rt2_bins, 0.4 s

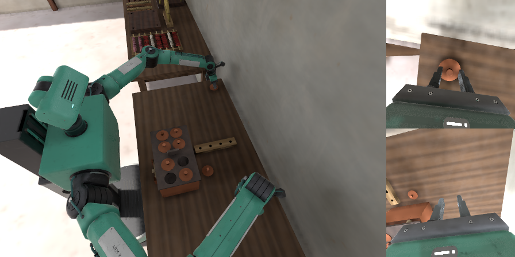R 604 -369 999, 0 0 -100, -1 -100 0, 32. L 776 505 775, 25 0 -97, -1 -100 -1, 40. Base. Camera 373 -503 1788, 13 55 -83, 97 -24 0

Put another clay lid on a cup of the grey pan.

0 128 128 128 128 128 128 180 128 128 126 128 128 128 161 128 128 128
